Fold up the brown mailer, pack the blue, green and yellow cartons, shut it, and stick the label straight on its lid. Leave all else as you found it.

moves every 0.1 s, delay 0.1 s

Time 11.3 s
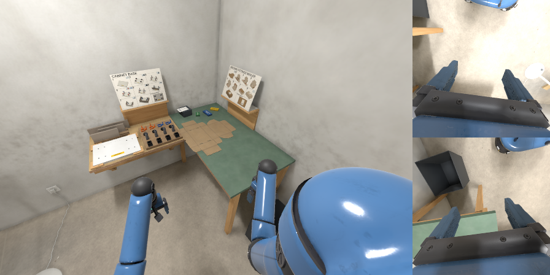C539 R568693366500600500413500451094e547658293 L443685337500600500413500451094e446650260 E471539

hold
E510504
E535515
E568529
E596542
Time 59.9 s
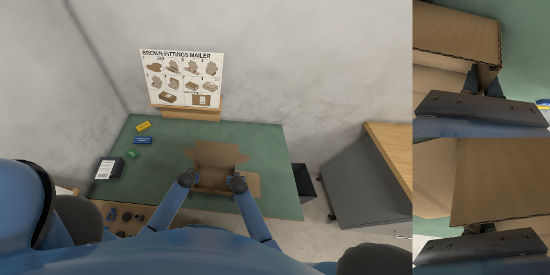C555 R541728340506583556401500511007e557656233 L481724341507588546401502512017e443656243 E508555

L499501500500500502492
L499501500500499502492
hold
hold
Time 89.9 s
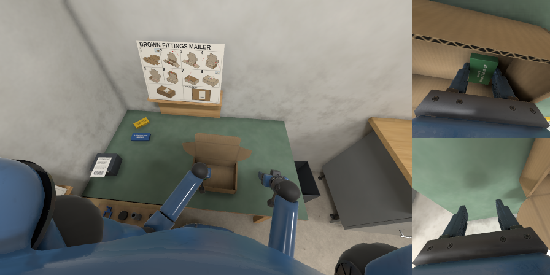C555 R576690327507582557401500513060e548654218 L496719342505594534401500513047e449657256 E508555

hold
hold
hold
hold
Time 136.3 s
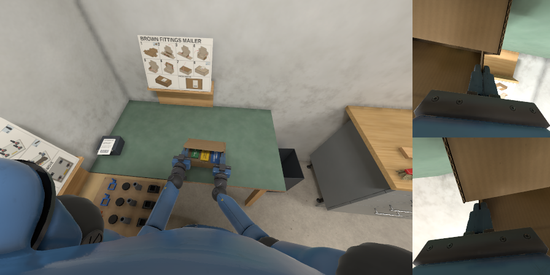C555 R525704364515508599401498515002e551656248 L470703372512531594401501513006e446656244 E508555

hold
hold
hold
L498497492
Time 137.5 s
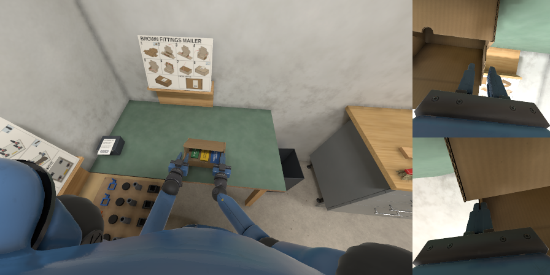C555 R525704364515508599401498515002e551656248 L470696360517536592402493521029e443653231 E508555

L501493494498504505500
L501492495498504505500
L501493495498504505500
L502491492498506506508
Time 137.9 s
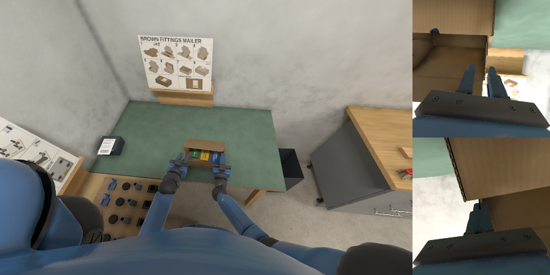C555 R525704364515508599401498515002e551656248 L470693357520540589405486527029e443652228 E508555

L503480483495512513500
L504468473491518520517
L505463469490521523500
L507462471490522524526
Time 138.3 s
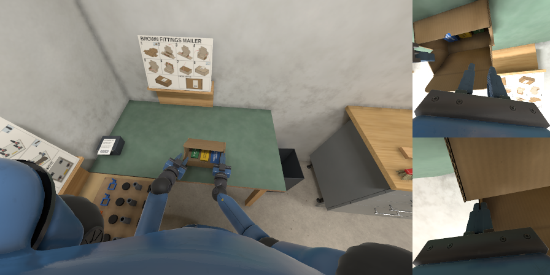C555 R525704364515508599401498515002e551656248 L472681346527556578421467551038e443650222 E508555

L515463482489523524500
L524467494489522524510
L530478510489521525500
L535488523489521525509
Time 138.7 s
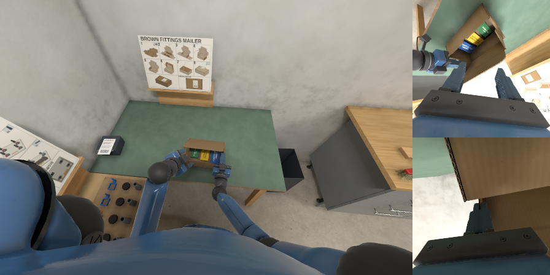C555 R526703364515509598401498515002e551656248 L481667343526577558458455579062e444655240 E508555

L537494530489522524500
L536497532489521523507
L535499532490519522500
L535501531492517519500
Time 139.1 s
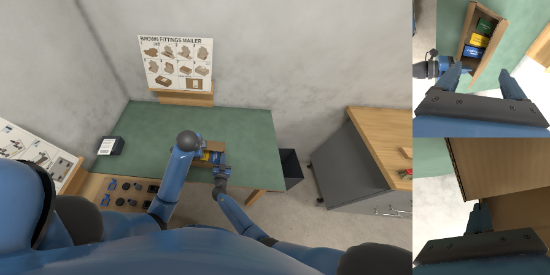C555 R525704364515508599401498515002e551656248 L497666356510592538501461592078e459654274 E508555

L535508531495510511500
L531515527
L517519508499500500500
L503521488497500499500
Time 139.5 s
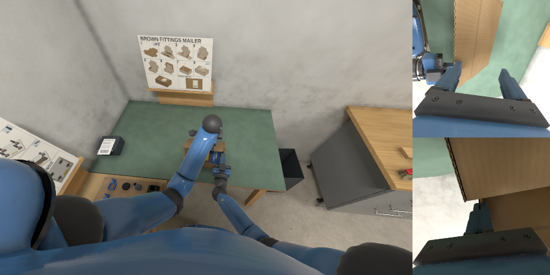C555 R525704364515508599401498515002e551656247 L509672366503595532514468594078e468649285 E508555

L498521484496500499500
L498521488496500500500
L498522492495499501500
L499522495495499501500
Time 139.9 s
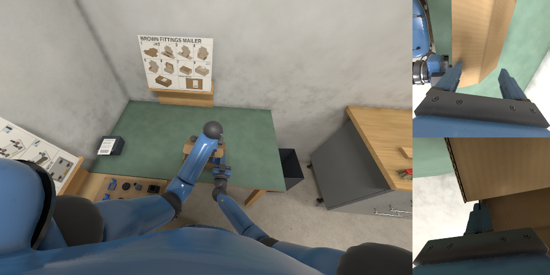C555 R525704364515507599401498515002e551656248 L509680362503596527514473595077e466651283 E508555

L499522498495500500500
L499521500495500500500
L499519503495500501500
L500517504496500501500
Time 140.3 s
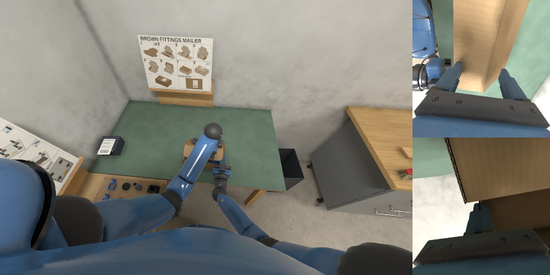C555 R525704364515508599401498515002e551656248 L509688362502598519515481597078e467650285 E508555

L500515504496499500497
L499512504496499500496
L499510504496500500500
R500499501500501500513 L499508503497500500500
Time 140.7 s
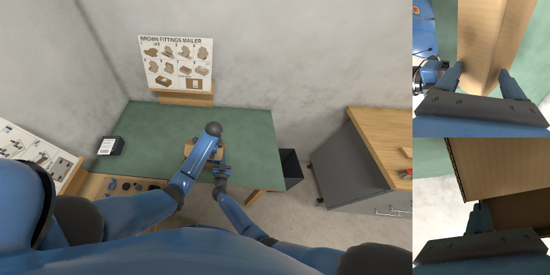C555 R525704364515509598401498515002e551656248 L509693364501599512515488598074e468648289 E508555

R500499500 L499499499498499500500
R500499496 L498491495500499500504
R497497480 L498487494
R496497465499500500497 L498487493
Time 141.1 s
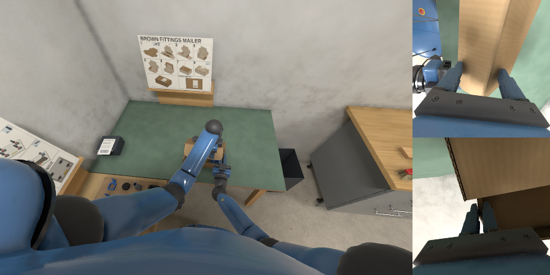C555 R525703361516509598401498516015e552656245 L509690362501599510515490598074e469648289 E508555

R504499472491501501500 L499492495
R513500486482502502500
R516500493478503503492
R516500494478503504500
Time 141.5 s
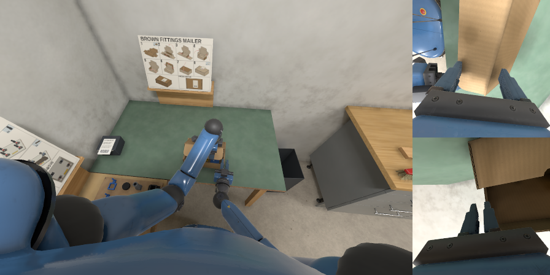C555 R529703352518531593402499519004e559656235 L509688361501599511514489598078e468648289 E508555

R515500493478502504500
R508502501483494502500 L500500501500500500500
R499504516493483500500
R496505523500479500500
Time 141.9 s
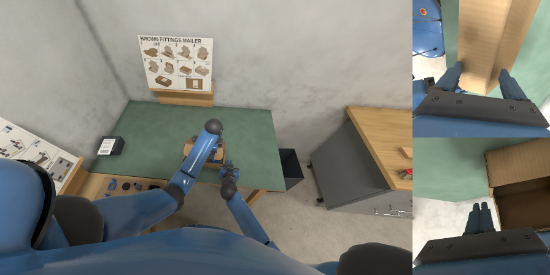C555 R533704354507553585400500509005e559656232 L509688361501599510514490598078e468648289 E508555

R495506519502482500500
R495507514502485500500
R496509511501486500500
R496509509501488500500
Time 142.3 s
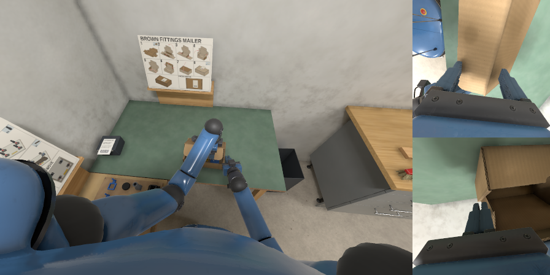C555 R531707361486550585401499484005e556657235 L509688361501599510514490598078e468648289 E508555

R496511505501492499500
R496512501500496499500
R497507500500498500500
hold
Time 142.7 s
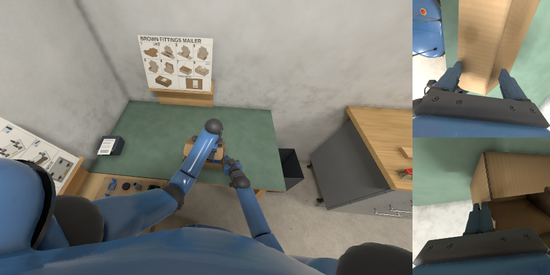C555 R529710363479549585403500476004e556657238 L509688362501599510514490598078e468648289 E508555

hold
L500512506495500500503
L499523511493499500497
L499522512502499499500
